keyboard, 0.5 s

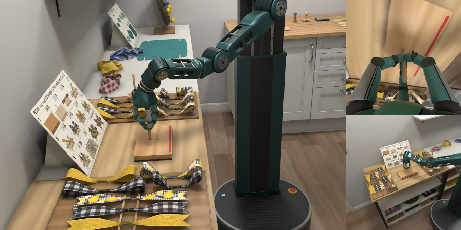R -142 689 1381, 3 100 -1, 97 -3 -26, 4, tips 0 -10 152, 9 5 152, -9 5 152. Base. Camera 1633, -3 42 90, 100 7 0

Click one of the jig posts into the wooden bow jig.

> r1 z6 thumb 0 -15 6 index 20 11 11 middle -20 11 11
